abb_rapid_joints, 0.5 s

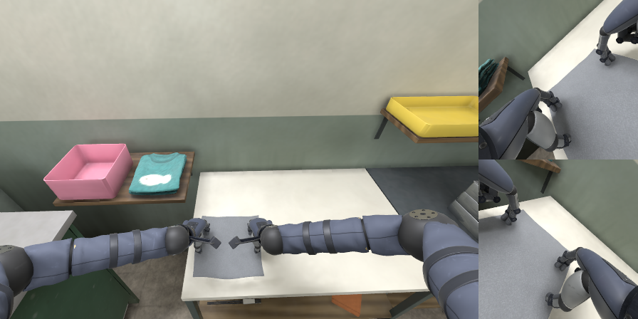R joints 65 25 -110 91 19 -53 94, 528 -54 16, 1 4 -100, 99 14 2, 53, tips 15 13 124, 23 81 125, 6 81 125, -10 40 66, -22 39 59. L joints 53 38 -94 95 17 -51 79, 527 131 16, 1 -4 -100, -99 14 -2, 53, tips 16 -13 125, 24 -81 125, 6 -81 126, -10 -40 66, -21 -39 60. Torso joints 800. Base. Head 0 40. Camera 136 0 721, 77 0 -64, 0 -100 0
T_ROB_R: MoveAbsJ [64.6,25.2,-109.9,90.8,19.0,-53.4,93.7], vmax, fine, tool0;
T_ROB_R: g_MoveTo 52.7;
T_ROB_R: Set_thumb [15.2,13.1,124.3];
T_ROB_R: Set_index [23.5,80.7,125.3];
T_ROB_R: Set_middle [6.5,80.8,125.1];
T_ROB_R: Set_ring [-9.9,39.9,66.5];
T_ROB_R: Set_little [-21.6,38.9,59.2];
T_ROB_L: MoveAbsJ [53.2,38.4,-93.8,95.1,16.8,-50.5,78.5], vmax, fine, tool0;
T_ROB_L: g_MoveTo 52.9;
T_ROB_L: Set_thumb [15.5,-12.8,124.6];
T_ROB_L: Set_index [23.8,-80.7,125.2];
T_ROB_L: Set_middle [6.3,-80.8,125.7];
T_ROB_L: Set_ring [-9.9,-40.1,66.4];
T_ROB_L: Set_little [-21.3,-39.3,60.1];
Set_torso [800.2];
Set_base [0.0,0.0,0.0];
Set_head [0.0,39.9];

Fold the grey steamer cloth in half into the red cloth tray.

T_ROB_R: MoveAbsJ [64.4,25.2,-109.9,90.6,18.7,-53.3,93.8], vmax, fine, tool0;
T_ROB_R: g_MoveTo 39.8;
T_ROB_R: Set_thumb [15.5,24.8,123.6];
T_ROB_R: Set_index [23.5,75.1,125.3];
T_ROB_R: Set_middle [6.5,75.3,124.6];
T_ROB_R: Set_ring [-9.9,40.4,63.9];
T_ROB_R: Set_little [-20.6,38.9,57.2];
T_ROB_L: MoveAbsJ [53.1,38.3,-93.7,94.7,16.8,-50.2,78.5], vmax, fine, tool0;
T_ROB_L: g_MoveTo 40.6;
T_ROB_L: Set_thumb [15.3,-23.6,123.5];
T_ROB_L: Set_index [23.3,-75.2,125.2];
T_ROB_L: Set_middle [6.3,-75.1,124.5];
T_ROB_L: Set_ring [-9.9,-40.1,63.9];
T_ROB_L: Set_little [-20.8,-39.3,57.5];
Set_base [0.1,0.0,0.0];
Set_head [0.1,39.9];
